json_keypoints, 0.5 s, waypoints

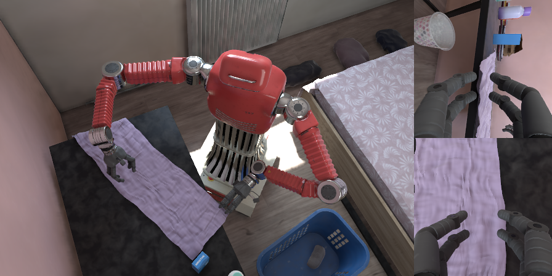R 574 -329 844, 14 38 -92, 95 -31 1, 48, tips 19 -32 147, 18 32 147, -18 32 147, -18 -32 147. L 505 124 755, 92 -31 -24, 23 -8 97, 21, tips 18 18 146, 18 -18 146, -18 -18 146, -18 18 146. Camera 992 244 2355, -43 -19 -88, -43 90 2
{"right": {"points": [557.8, -374.1, 953.8, 541.8, -318.4, 843.3, 606.4, -339.2, 844.4], "thumb": [18.6, -32.1, 146.7], "index": [18.4, 31.7, 146.8], "middle": [-18.4, 32.0, 146.6], "ring": [-18.4, -31.9, 146.7]}, "left": {"points": [394.5, 161.2, 784.7, 509.4, 122.1, 775.2, 500.0, 125.4, 735.7], "thumb": [18.5, 18.3, 146.3], "index": [18.4, -18.4, 146.5], "middle": [-18.4, -18.4, 146.5], "ring": [-18.4, 18.2, 146.3]}}

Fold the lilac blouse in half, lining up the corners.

{"right": {"points": [610.6, -208.2, 939.2, 604.4, -131.3, 841.2, 668.0, -155.2, 841.9], "thumb": [18.6, -31.8, 146.6], "index": [18.4, 31.6, 146.7], "middle": [-18.4, 31.7, 146.6], "ring": [-18.4, -31.6, 146.7]}, "left": {"points": [394.4, 160.9, 785.1, 509.2, 121.8, 775.6, 499.9, 125.1, 736.3], "thumb": [18.6, 19.0, 146.1], "index": [18.4, -18.5, 146.3], "middle": [-18.4, -18.9, 146.3], "ring": [-18.4, 19.0, 146.3]}}
